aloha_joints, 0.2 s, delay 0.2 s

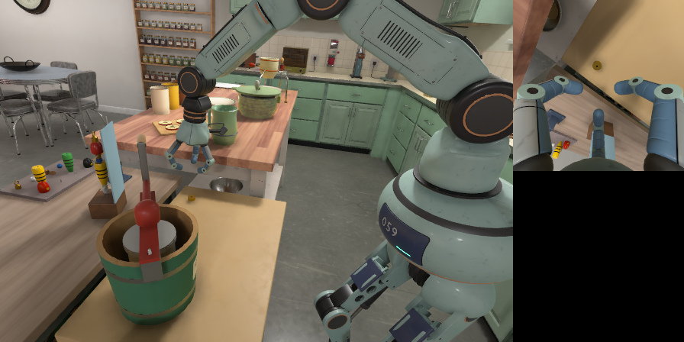R joints 33 47 76 8 42 -112, 508 -344 824, 10 -5 -99, 28 96 -3, 50, tips 0 -33 134, 29 17 134, -29 17 134. Torso joints 247. Base. Camera 546 390 1189, -28 -85 -45, -96 28 7
[0.573, 0.825, 1.334, 0.137, 0.739, -1.951, 0.35, 0.000, -0.033, 0.134, 0.029, 0.017, 0.134, -0.029, 0.017, 0.134, 0.247, 0.000, 0.000, 0.000]

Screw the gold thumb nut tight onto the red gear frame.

[0.577, 1.024, 1.089, 0.111, 0.893, -1.927, 0.35, 0.000, -0.033, 0.133, 0.029, 0.016, 0.134, -0.028, 0.017, 0.133, 0.247, 0.000, 0.000, 0.000]
